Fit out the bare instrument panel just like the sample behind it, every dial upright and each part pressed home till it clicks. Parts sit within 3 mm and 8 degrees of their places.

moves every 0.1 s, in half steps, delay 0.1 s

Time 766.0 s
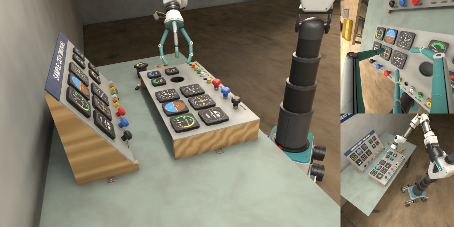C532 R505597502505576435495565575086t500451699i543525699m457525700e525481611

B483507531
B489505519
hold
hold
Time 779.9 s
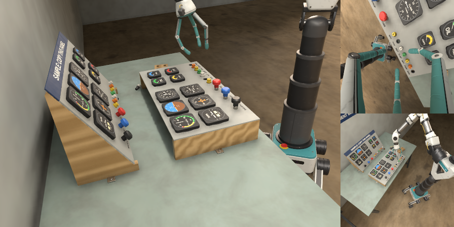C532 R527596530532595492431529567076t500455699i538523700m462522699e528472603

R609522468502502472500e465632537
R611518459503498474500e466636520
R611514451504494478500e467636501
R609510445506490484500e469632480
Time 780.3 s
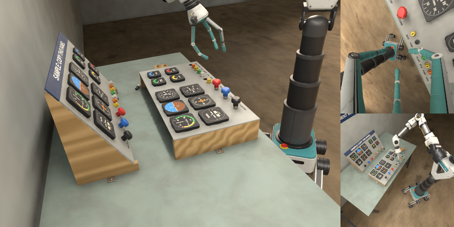C532 R545599525545589493436538567076t500455699i538523700m462522699e523493608

R605502440507486488500
R600496435507482494500
R593490433506482500500
R584484431506482507500e480592416
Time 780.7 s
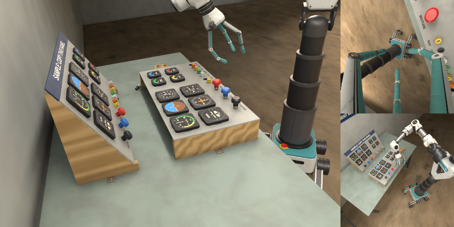C532 R562599515550587501433538563076t500455699i538523700m462522699e518513600

R576478432504482513500e483574405
R567474430503482518500e484554396
R559470431501482525500e489540391
R549464431500484527500e493526390
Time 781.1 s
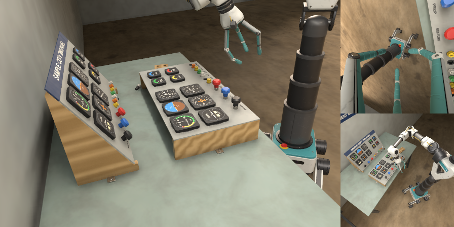C532 R573596504542590507424531557076t500455699i538523700m462522699e515524583

R541460434498486530500e498512392
R536458437496488530500e501502396
R528454440493492533500e503492403
R523456445493494531500e505484411
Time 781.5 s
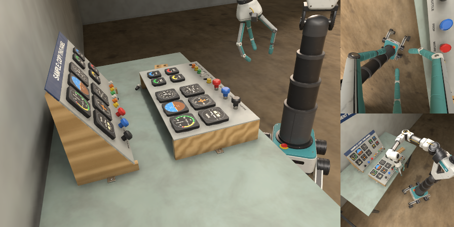C532 R577591493526596508416518550076t500455699i538523700m462522699e515526564

R519456451490496530500e506478421
R516458456491496528500e509476431
R513460461491498526500e510476441
R511464466492498523500e509476452
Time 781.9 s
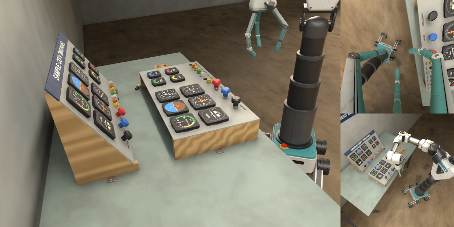C532 R579584485510599504413507548076t500455699i538523700m462522699e517522551

R509472474493500519500
R507476481494500514500
R505482488
hold
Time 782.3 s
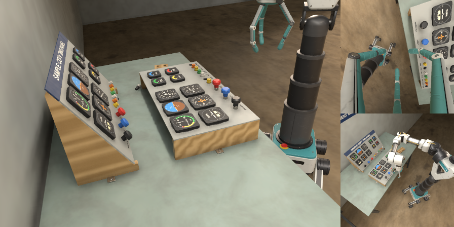C532 R579580481501600500412501548076t500455699i538523700m462522699e518519545

hold
hold
hold
B498497500
B495491500
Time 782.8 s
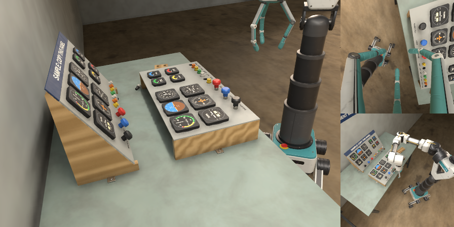C532 R579580481500600500412500548076t500455699i538523700m462522699e518519545

B491482501
B486473501
B482465501
B478459502
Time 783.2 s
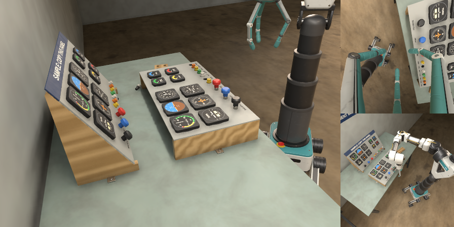C532 R574580487500600500412500548076t500455699i538523700m462522699e510519554

B475454502
B472449502
B470445502
B468442503
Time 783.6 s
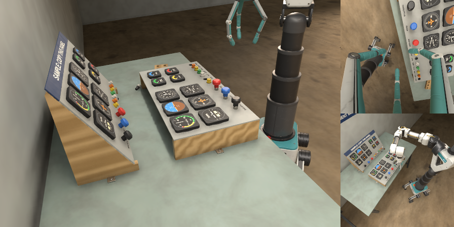C532 R558580505500600500412500547076t500455699i538523700m462522699e494519572

B467440503
B466438503
B466438502
B467439502
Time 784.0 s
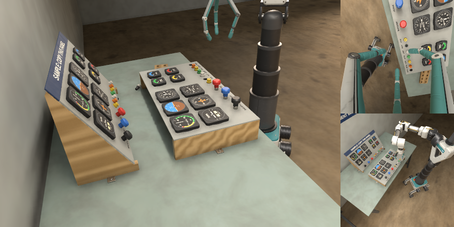C532 R539580526501600500411500546076t500455699i538523700m462522699e475519593

B468441502
B470444502
B472449502
B475454502
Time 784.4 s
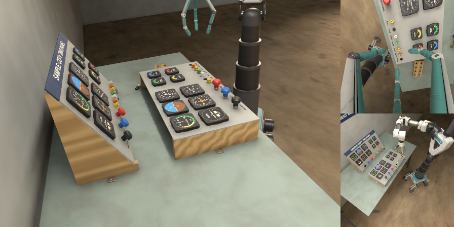C532 R520580547501600500411501546076t500455699i538523700m462522699e457519611

B478460502
B482466502
B486474501
B491482500
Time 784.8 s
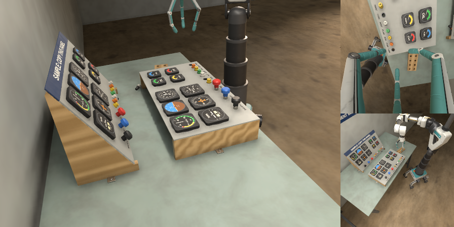C532 R508580560501600500411501545076t500455699i538523700m462522699e446519622

B495490500
hold
hold
hold
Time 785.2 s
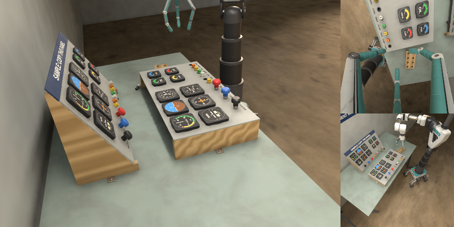C532 R505580563501600500411500545076t500455699i538523700m462522699e444519623

hold
hold
hold
hold
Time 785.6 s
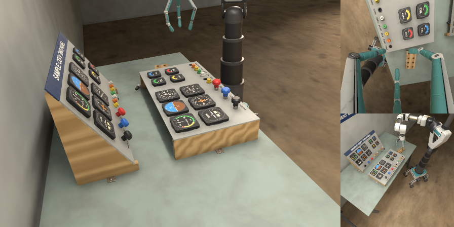C532 R506580563500600500411500545076t500455699i538523700m462522699e443519625

hold
hold
hold
R474486495
R442474488502502499500
